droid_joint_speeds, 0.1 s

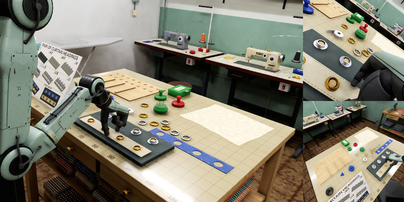R joints -69 -17 136 -3 -82 10, 200 341 46, -5 3 -100, 51 86 0, 20, tips 19 28 149, 20 82 151, 8 53 77, -13 51 69. Torso joints 704. Base. Camera 540 -622 595, -18 91 -37, 97 22 7

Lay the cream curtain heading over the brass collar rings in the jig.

[0.00, 0.00, 0.00, 0.00, 0.00, 0.00, 0.77, 0.000, -0.051, 0.000, 0.000, 0.061, -0.002, 0.000, -0.018, 0.047, 0.000, -0.016, 0.031, 0.000, 0.000, 0.000, 0.00]
